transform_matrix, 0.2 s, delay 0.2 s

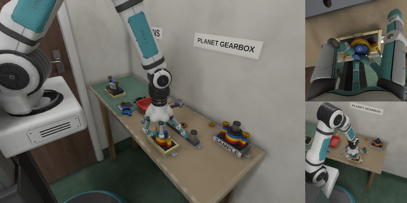R 421 -127 50, -1 0 -100, -91 -42 1, 21, tips 0 -19 132, 101 -33 139, 11 14 132, -11 15 132, -101 -33 139. Base. Camera 106 -549 511, 49 72 -50, 82 -57 -2
matrix: 0.422 -0.906 -0.005 0.421 -0.907 -0.422 -0.005 -0.127 0.002 0.007 -1.000 0.050; gripper: 0.021; thumb: 0.000 -0.019 0.132; index: 0.101 -0.033 0.139; middle: 0.011 0.014 0.132; ring: -0.011 0.015 0.132; little: -0.101 -0.033 0.139
base: 0.000 0.000 0.000

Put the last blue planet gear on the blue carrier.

matrix: 0.430 -0.903 -0.006 0.423 -0.903 -0.430 -0.005 -0.127 0.002 0.008 -1.000 0.063; gripper: 0.026; thumb: 0.000 -0.021 0.132; index: 0.112 -0.037 0.130; middle: 0.012 0.017 0.133; ring: -0.012 0.016 0.132; little: -0.112 -0.037 0.129
